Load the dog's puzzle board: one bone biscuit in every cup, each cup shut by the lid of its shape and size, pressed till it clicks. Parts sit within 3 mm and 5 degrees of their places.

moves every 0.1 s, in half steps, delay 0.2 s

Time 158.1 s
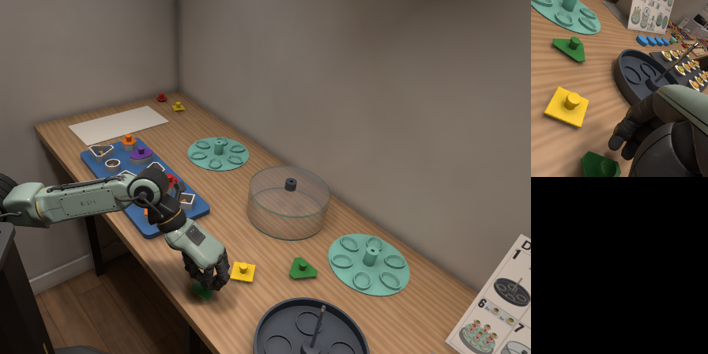C535 R482689407500600500592500462034t519530648i531583650m508583650r487548580e368647412

R501514499500498500500t500503500i500498500m500497500
R501526499t500504500i500496500m500496500
R501528499t500504500m500496500
R500522500t500504500i500496500m500496500
R500512500t500504500i500496500m500496500
Ri500496500m500496500
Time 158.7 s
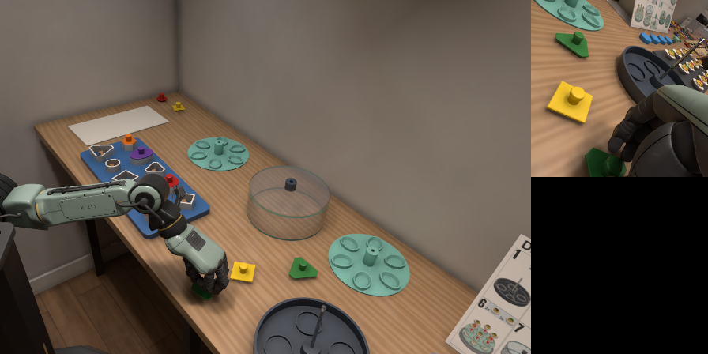C535 R482694407500600500593500462027t519533648i531579650m508579650r487548580e367647412

Rt500503500i500496500m500496500
Rt500504500i500496500m500496500
Ri500496500m500496500
Rt500499500i500498500m500496500
Rt500501500i500499500m501500500
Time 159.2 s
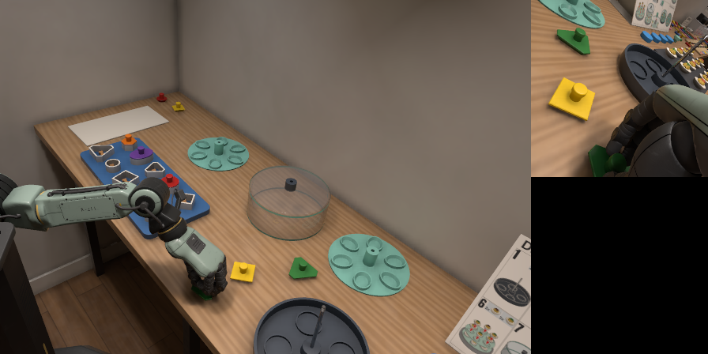C535 R482695407500600500593500462016t519538649i531574650m508573650r487548580e367647412

Rt501506498i499498499m500499499r500500499
Rt501512497i499496499m500497498r500500496
hold
Ri499495499r500500496
Ri499494498m500496498r500500497
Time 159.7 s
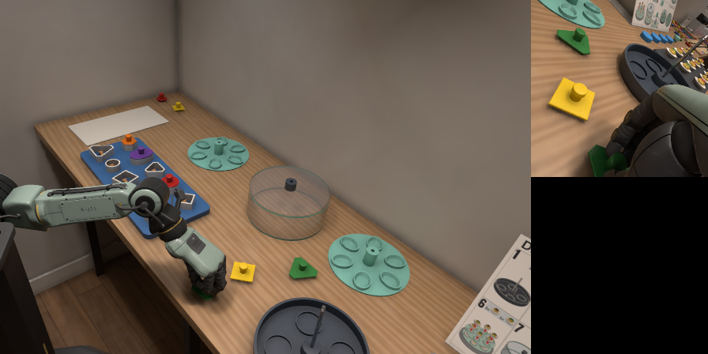C535 R482695407500600500593500462013t520540648i531573650m508572649r487548577e367647412

Rr500500497
Rr500500497
R500498500r500501497
R499480501r500501497
R496460507500496500500r500501497
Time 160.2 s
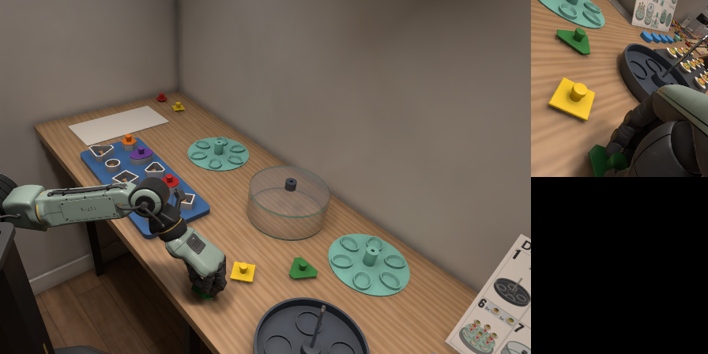C535 R482695407500600500593500462012t519540648i530572650m508571649r487549572e367647412

R484446530500490500500t501510497r500501497
R470440558500484500500
R461446577500482500500t501511497m499495498r500502499
R455458589501480501500t501512497i499493498m499494498
R454468593501480501500
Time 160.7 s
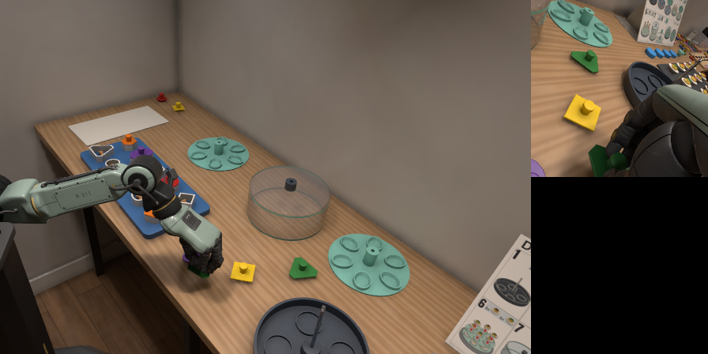C535 R478682415501600500596499470012t519541648i530572650m508571649r487550568e365648412

R453474594501480501500
R453480594501480501500
R453482597501480501500
R451486599501480501500
R451488596501480501500
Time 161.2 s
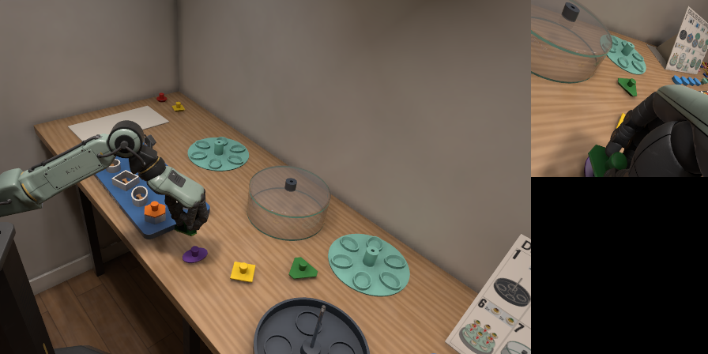C535 R465675441501600499599499488011t519541648i531572650m507571649r487552568e359648412

R451492596501480501500
R451494599503480503500
R451494599503480503500
R451496599501480501500
R451500599501480501500
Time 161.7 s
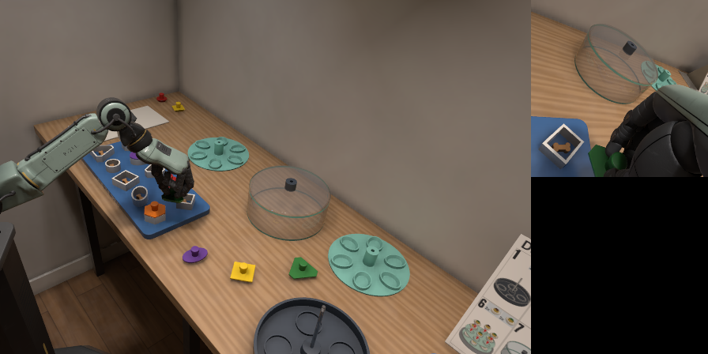C535 R452672467501600500600499507011t519541648i531572650m507570649r487552568e359648412

R453500600501480501500
R451504599501480501500
R453508597501480501500
R453514597501480501500
R455520594501480501500
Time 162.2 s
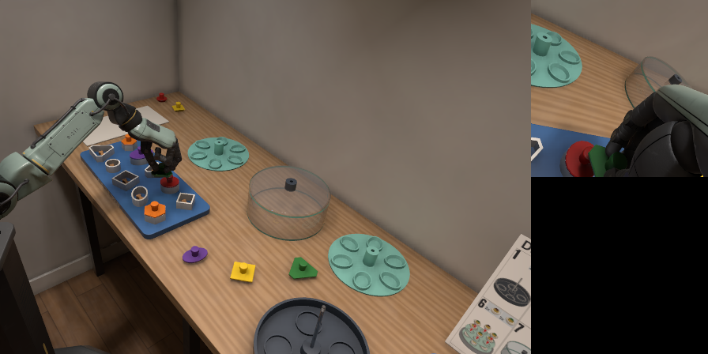C535 R439672494501600499597499525011t519541648i531572650m507570649r487552568e363648417

R460528582501482501500
R468534562501486501500
R481536535501492501500
R493532513503496500500
R499520501
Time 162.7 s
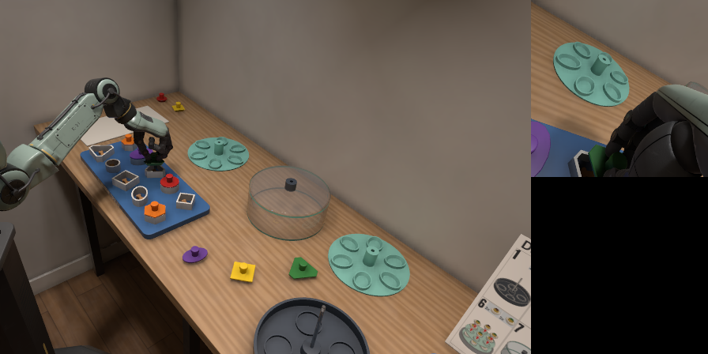C535 R428679515500600499592500540011t519541648i531572650m507570649r487552568e366647425

hold
hold
hold
R501502501
R503504500500504500500
R503506500
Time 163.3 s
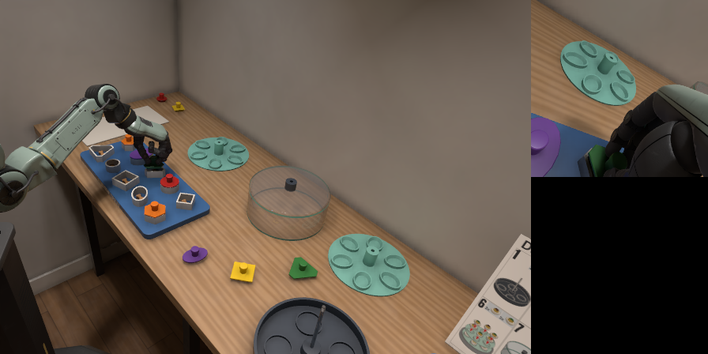C535 R428682516500600500591500541011t519541648i531572650m507570649r487552568e365647424

R501508501
R500510500
R500510500
R500512500
R500512500i499492497m500496498
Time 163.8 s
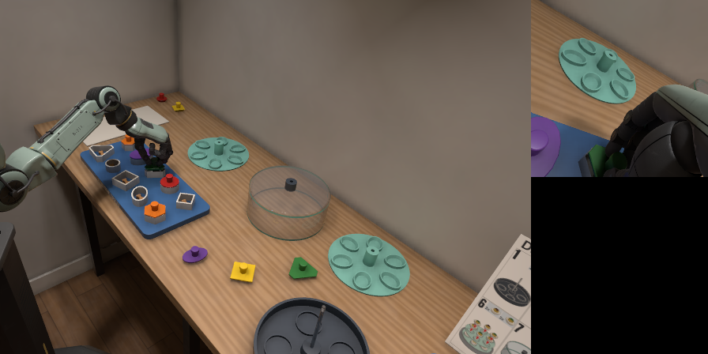C535 R428684516500600500592500539011t519541648i531572650m507570649r487552568e365647424

R499512499
R499514499
R499520499
R499524501
R501502501500500500500t502512496i499494498m500495498
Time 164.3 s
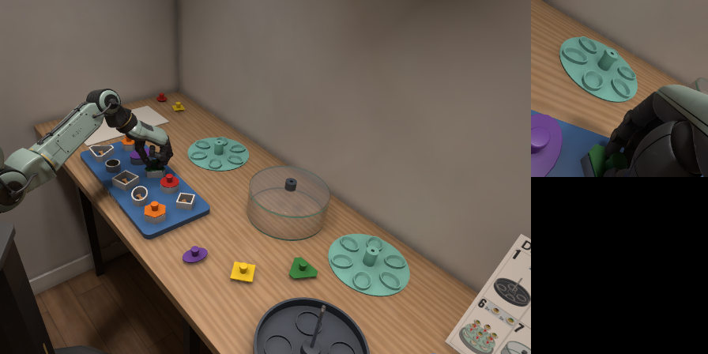C535 R428686516501600501592499539011t519541648i531572649m508571649r487552568e365647424

R501500501
R500502503499500499500
hold
hold
hold
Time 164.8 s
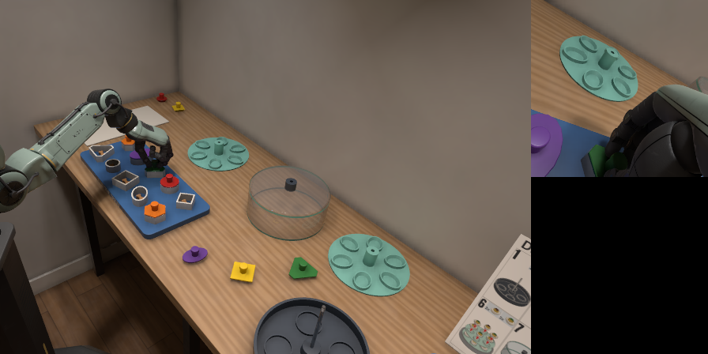C535 R428686516500600500592500539011t519541648i531572649m508571649r487552568e365647424

R499500501m500495498
R499500501500500500500t501505498i499497499m500498499
R499498501t500499500i500501500m500499500
Rm500501500
Rt500499500i500501500
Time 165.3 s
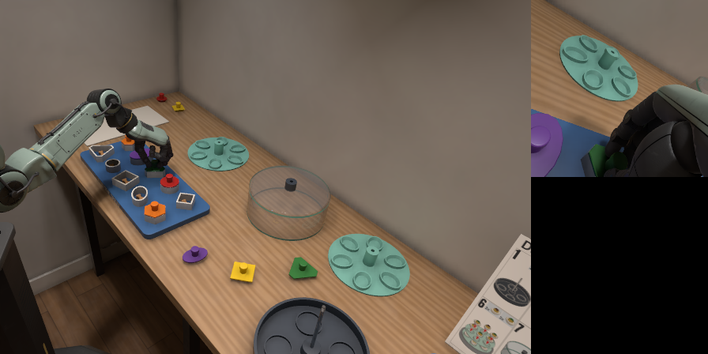C535 R428686516500600500592500539012t519541648i531572649m508571649r487552568e365647424

R500496500i500501500m500501500
R500494500t500498500i500502500m500502500
R500480500t500495500i500505500m500506499r500499501
R501466496t501491500i500510500m500510499r500498505
R523460472t501492501i499508500r500499506
R544462445i499504500m501504501r500499507
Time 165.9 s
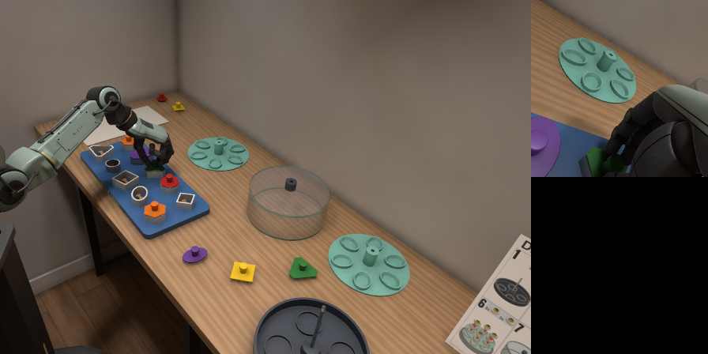C535 R428683516500600500592500539021t518536648i531577650m508577649r487551568e365647425

R560474427r500499506
R566488419i500499500r500498505
R567496417
R566500418499502499500r500500502
R566502418r500500501
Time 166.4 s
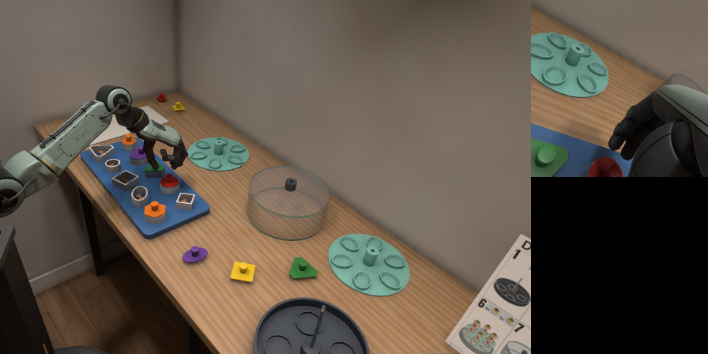C535 R442676499500600501592500539034t519530649i531583650m509583650r487548578e365647420

R566500418
R567498417
R567500417
R566500418
R566500418
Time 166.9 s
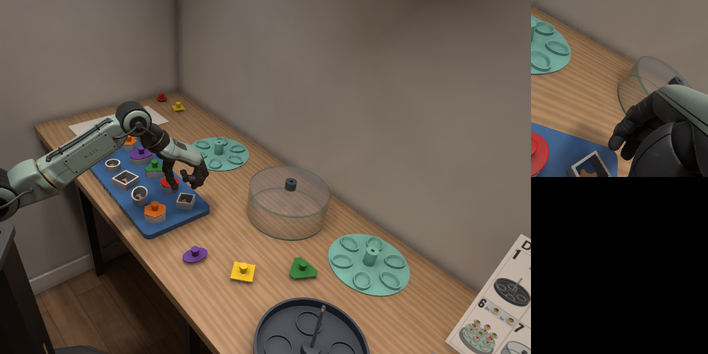C535 R461676476500600500592500539034t519530649i531583650m509583650r487548580e366647417

R567502417
R567500417
R566502418
R567506420499502499500
R566510418
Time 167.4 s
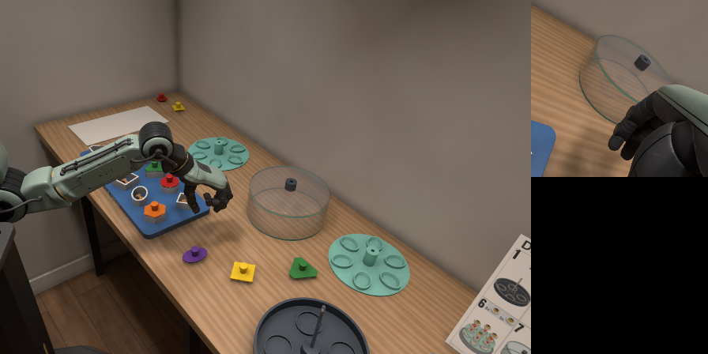C535 R479676453500600500592500539034t519530649i531583650m509583650r487548580e373647416

R566514418
R564520420
R561524423
R551532435
R540538452
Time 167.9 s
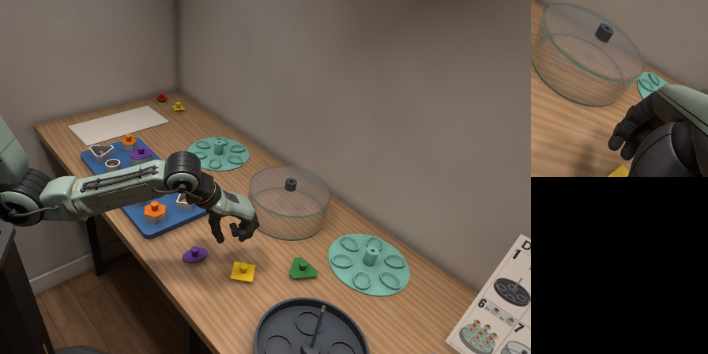C535 R497680431500600500592500538034t519530649i531583650m509583650r487548580e387644413

R520538475
R506530492
R500518500
R499506501
hold
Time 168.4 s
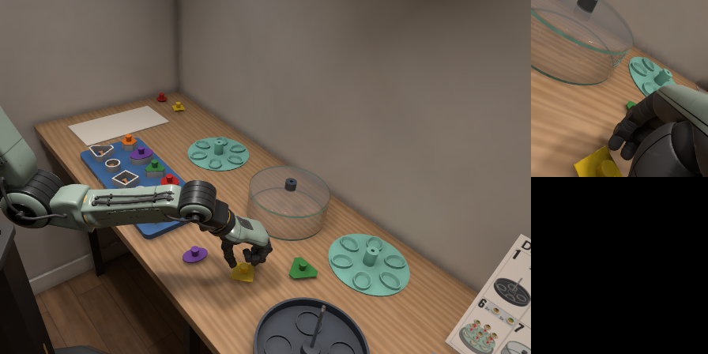C535 R505689422500600500593500538034t519530649i531583650m509583650r487548580e393642410

hold
R500512500t500502500i500499500m500498500
R500524500t500506500i500496500m500495500
R500526500m500495500
R500522500t500505500i500496500m500495500
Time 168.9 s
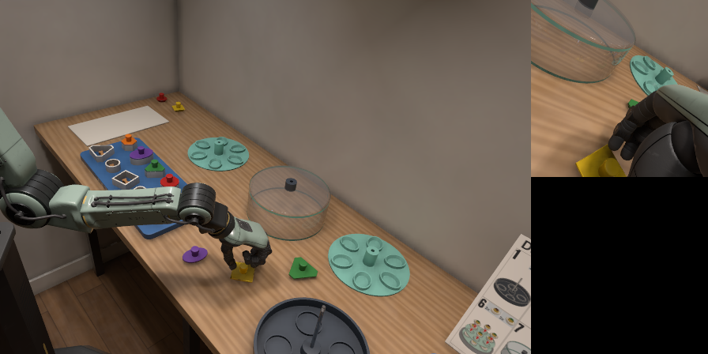C535 R505691422500600500593500538032t519531649i531582650m509582650r487548580e393642410

R500512500t500504500i500496500m500495500
R500504500t500505500i500496500m500495500
Rt500505500i500496500m500495500
Rt500505500i500496500m500494500
Rt500501499i500496500m500500499
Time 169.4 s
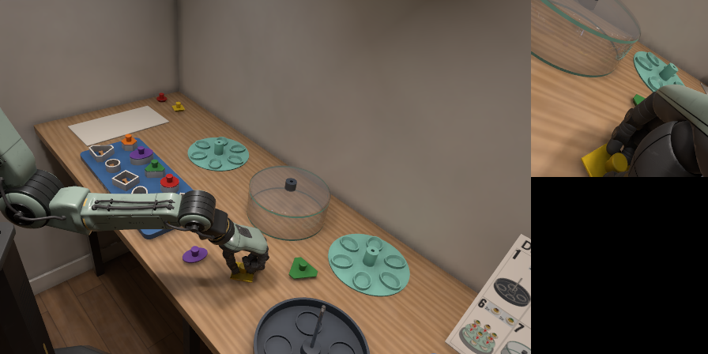C535 R505695422500600500593500538017t519538649i531575650m509574650r487548580e393642410

Rt500500499i500495500
Rt500506498i500499499m499496498
Rt501512498i499498499m499493499r500500497
Rt501513497m499493499r500500496
Ri499496499m500494498
